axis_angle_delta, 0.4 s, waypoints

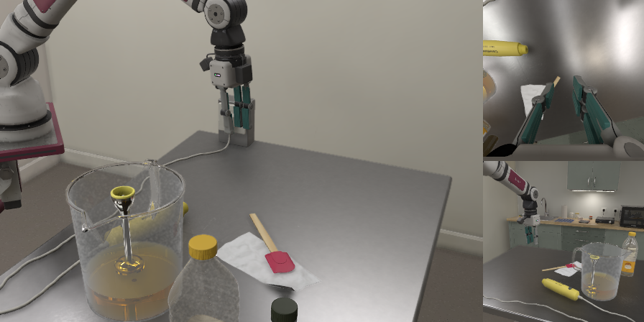R 678 -430 1099, 7 -5 -100, 89 46 4, 33. Camera 256 -1548 1569, 33 84 -43, 93 -36 1

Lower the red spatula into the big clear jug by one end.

position: 1.2 -6.6 -10.5; rotation: -0.06 -0.08 -1.00 25.9; gripper: 3.4
